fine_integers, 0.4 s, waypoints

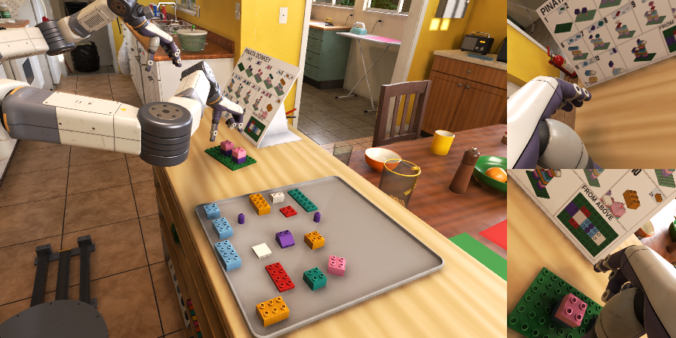R 665 -240 79, 1 -1 -100, 100 -8 1, 69, tips 15 -10 124, 17 104 124, 6 44 79, -10 41 66, -22 39 59. L 624 32 248, 0 0 -100, -100 0 0, 96, tips 15 12 123, 21 -106 124, 4 -106 125, -13 -107 122, -28 -104 102. Camera 29 -944 495, 64 59 -50, 69 -72 4
66548,-24004,7919,22962,21227,63,6927,1477,-1035,12357,1673,10432,12436,604,4353,7864,-976,4057,6581,-2158,3896,5917,62419,3181,24784,22229,-22193,-6,9600,1510,1198,12309,2107,-10567,12423,400,-10621,12529,-1251,-10687,12155,-2812,-10440,10220

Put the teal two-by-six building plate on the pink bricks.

66519,-24423,8610,22963,21226,63,5080,1472,320,12409,1515,9416,12488,604,4353,7464,-977,4055,6589,-2139,3905,5921,62425,3092,24777,22215,-22207,-6,9600,1510,1198,12309,2107,-10567,12423,400,-10621,12529,-1251,-10687,12155,-2812,-10440,10220
